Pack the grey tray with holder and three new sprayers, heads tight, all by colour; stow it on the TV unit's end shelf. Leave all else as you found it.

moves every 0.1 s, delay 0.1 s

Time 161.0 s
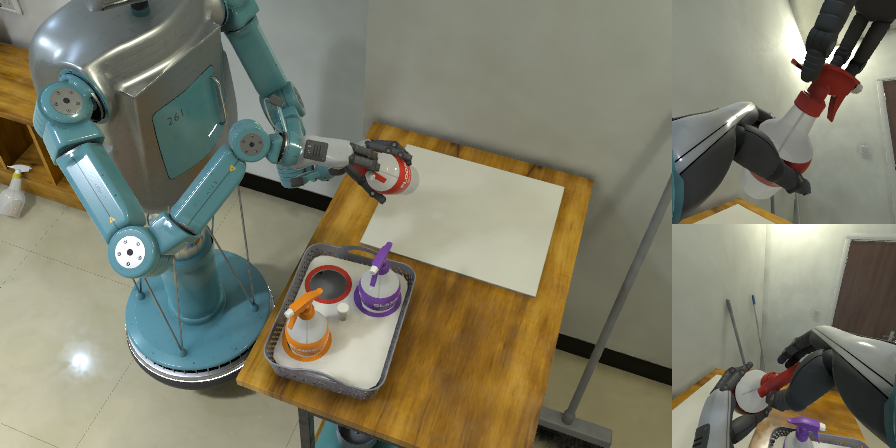C550 R515742491556571543580468449046t511516624i522576626m505578625e417756447 L532763499579520443448571452080t513501626i521400626m504411627e472789585

R500500500512516510500t509504501m498496500 L500500501498499500500
R500500500512515510500t510504501
R500500499512515510500t512505500m497495499e516490508
R500500499511514509500t513505500m497494499e513487505 L501499500t506480502i498512502
R500500500509511508500t514505500
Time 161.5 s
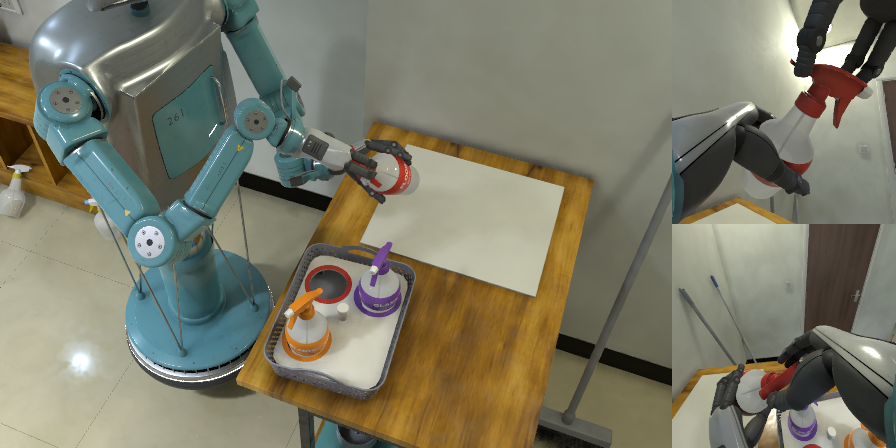C550 R515742491556571543566493425047t509516624i522576626m506579626e425755453 L532763499579520442447570453080t512501626i522401626m504411627e472790585

R499500501506507505500t515505500m497492499 Lt507480502i498509502m500511498
R499501501504504503500t517506500
Rt519506499m496491498
Rt520507499 Lt508479502i497511502
Rt521507499m496490498
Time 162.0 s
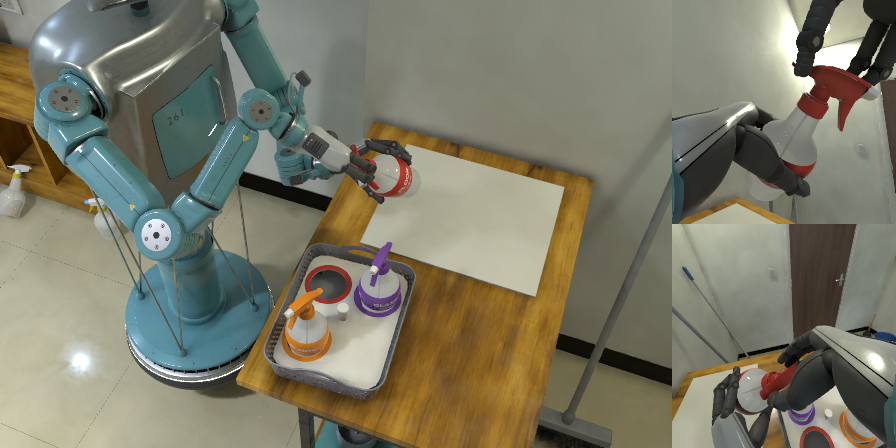C550 R515741490557571542558501419047t509516624i522576626m506579626e428752454 L532763499578521441446570453082t512503625i522401626m504411627e472790586

R499501501501499501500t522508499m496490498
R499501501499496499500t522508499m496489498 Lt509478503
R499501501495492496500t523509499m496489498
R499501501490486493500t522509498m496488498
R499502501486481490500
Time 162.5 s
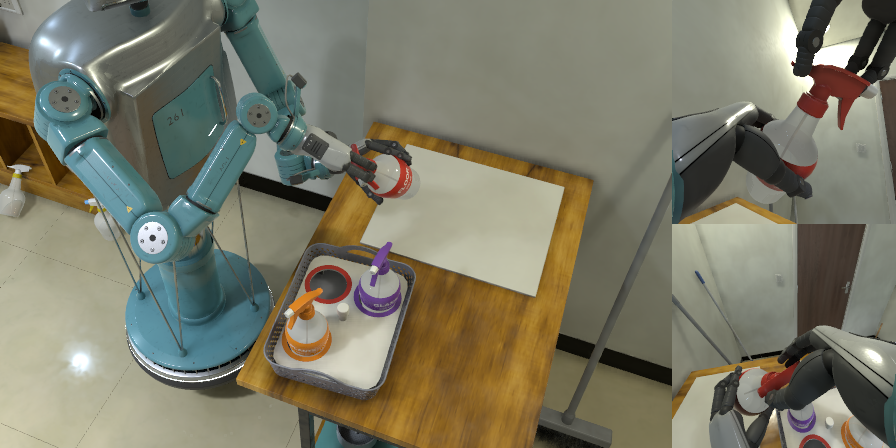C550 R515741491557571542564494423046t514516624i522576626m505578625e425753452 L532763499578521441446570454084t514505625i521402627m504411627e472790586

R499502501483476487500
R498502500488472484500t512508498e469504479
R498503499496468483500t505506499i500498500
R498503497502470485500t490500501i500494500m502499501 Lt502476503i499510502m500510498
R499501496505475487500t485496501m503502501
